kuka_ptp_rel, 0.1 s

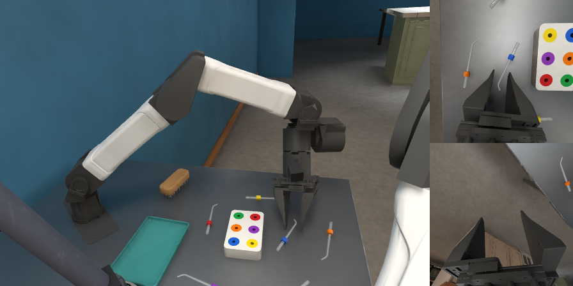R joints 1 26 72 83 91 1, 400 -297 127, 0 -2 -100, 1 100 -2, 75. L joints 36 53 59 72 65 63, 355 -49 16, -31 -31 -90, -49 86 -12, 28. Camera -35 -321 438, 54 71 -45, 77 -63 -6

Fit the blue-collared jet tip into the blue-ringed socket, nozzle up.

L: PTP_REL {A1 0.04, A2 0.02, A3 0.10, A4 0.16, A5 0.26, A6 -0.10}
L: GRIP(10.9)
